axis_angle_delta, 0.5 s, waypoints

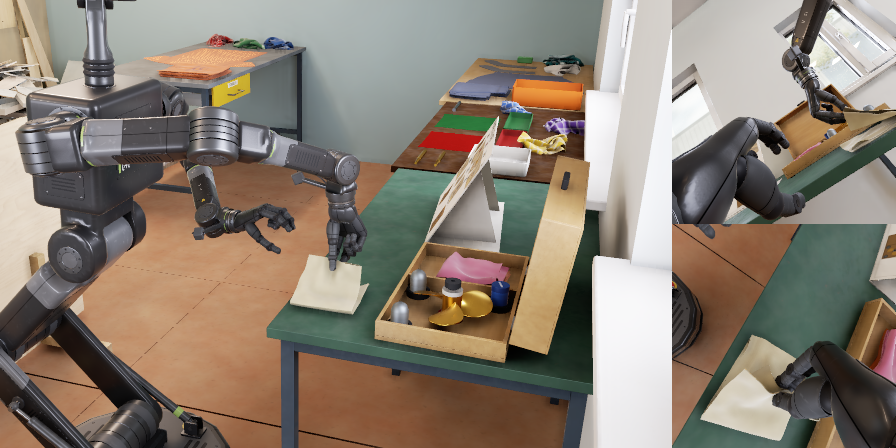R 531 37 873, -3 -54 -84, 18 83 -53, 0, tips 14 39 126, 24 50 126, 6 51 126, -10 43 56, -22 42 51. L 351 205 850, 87 -16 -47, -47 8 -88, 60, tips 15 -9 124, 24 -84 125, 6 -84 125, -10 -40 66, -21 -40 59. Base. Camera 930 -1431 1556, -24 90 -36, 96 27 2

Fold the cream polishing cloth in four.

right position: 0.1 1.1 -1.0; rotation: -0.88 -0.24 -0.42 7.9; gripper: 0.0; thumb: 0.3 1.9 -0.6; index: -0.3 -1.0 -0.4; middle: 0.0 -0.9 -0.4; ring: 0.0 0.0 0.0; little: 0.1 -0.1 0.0
left position: 0.0 0.0 0.0; rotation: 0.88 -0.44 -0.19 0.1; gripper: 6.0; thumb: 0.0 -0.1 0.0; index: 0.0 0.0 0.0; middle: 0.0 0.0 0.0; ring: 0.0 0.0 -0.1; little: 0.0 0.0 -0.1
base: 0.0 0.0 0.0
